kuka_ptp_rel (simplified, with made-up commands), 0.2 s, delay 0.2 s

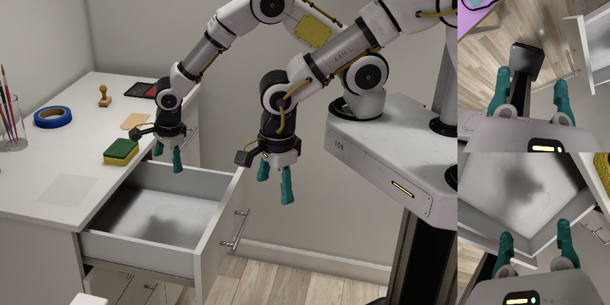R joints 23 45 -3 94 -6 36 -33, 470 -397 889, 3 -12 -99, 21 -97 12, 72. L joints -29 19 0 109 0 52 29, 403 -7 1020, 0 0 -100, 0 -100 0, 72. Torso joints 683. Camera 854 657 1574, -40 -76 -51, -88 47 -1

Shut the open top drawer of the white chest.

R: PTP_REL {A1 -5.00, A2 -1.99, A3 -1.75, A4 5.52, A5 2.20, A6 -1.89, A7 9.69}
